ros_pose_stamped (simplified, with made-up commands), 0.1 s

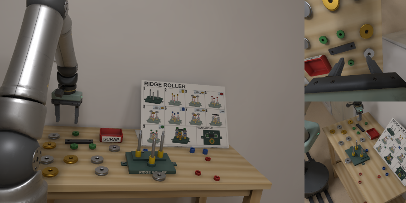R 454 351 937, 8 6 -100, -62 79 0, 64. Base. Camera -213 -494 1319, 81 53 -25, 57 -81 12
pose: {position: {x: 0.4544, y: 0.3511, z: 0.9367}, orientation: {x: -0.325, y: 0.944, z: 0.015, w: 0.046}}
gripper: {position: 0.0637}
base: {forward: 0.0000, left: 0.0000, turn_left: 0.000}

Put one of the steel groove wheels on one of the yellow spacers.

pose: {position: {x: 0.4442, y: 0.3953, z: 0.9198}, orientation: {x: -0.371, y: 0.929, z: 0.005, w: 0.014}}
base: {forward: 0.0001, left: 0.0000, turn_left: 0.000}
